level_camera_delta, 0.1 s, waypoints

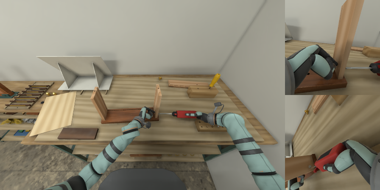R 258 507 324, -99 9 12, 15 78 61, 35, tips 13 15 104, 16 63 105, 4 63 105. L 66 514 343, 79 52 32, 25 21 -95, 0, tips 18 -37 68, 15 -40 104, 5 -36 62. Base. Head 0 42. Camera 583, 0 72 69, 100 0 0

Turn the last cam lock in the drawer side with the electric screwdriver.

R500499500500499500485t506545478i500468487m500482493 L500499500t500500500i500500500m500500500 B500500500 E501500
